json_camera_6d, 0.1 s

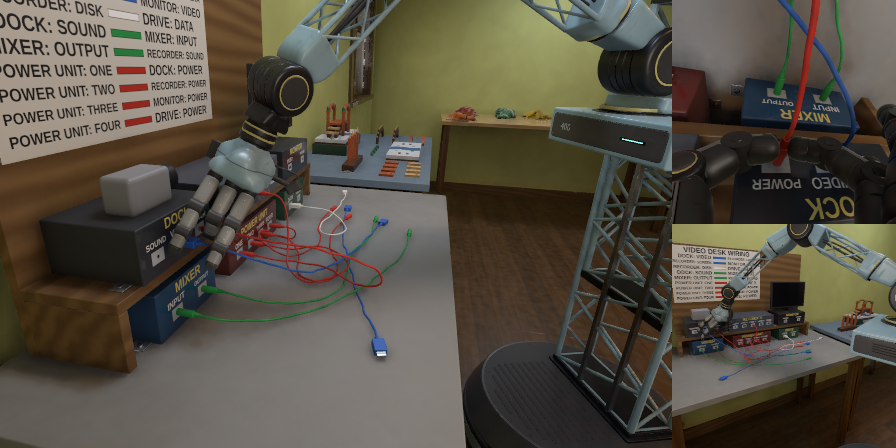R -214 18 732, -45 87 21, 0 23 -97, 5, tips 0 -16 156, 30 98 175, 0 12 158, -30 95 176. Camera 421, 2 -93 -35
{"arm": {"position": [-0.214, 0.018, 0.732], "rotation": [0.894, 0.437, 0.102, -0.002, 0.230, -0.973], "gripper": 0.005, "thumb": [0.000, -0.016, 0.156], "index": [0.030, 0.098, 0.175], "middle": [0.000, 0.012, 0.158], "ring": [-0.030, 0.095, 0.176]}}

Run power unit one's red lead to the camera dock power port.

{"arm": {"position": [-0.224, 0.017, 0.733], "rotation": [0.895, 0.435, 0.100, -0.004, 0.230, -0.973], "gripper": 0.000, "thumb": [0.000, 0.001, 0.146], "index": [0.030, 0.095, 0.175], "middle": [0.000, -0.015, 0.140], "ring": [-0.030, 0.095, 0.176]}}
